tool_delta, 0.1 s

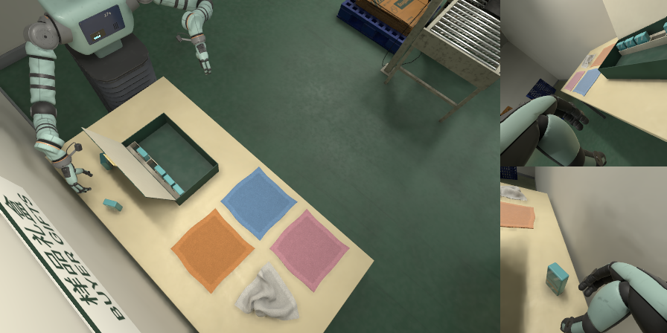R -569 1120 411, 38 92 12, 2 12 -99, 44, tips 13 11 105, 18 68 105, 3 68 105. L -137 1055 968, 8 99 -15, -47 17 87, 43, tips 13 -11 104, 18 -67 105, 3 -67 105. Base. Camera 1257, 7 91 41, 100 -7 0

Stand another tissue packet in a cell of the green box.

R516524509487503504499t500500500i500500500m500500500 L500500500500500500499t500500500i500500500m500500500 B500500500
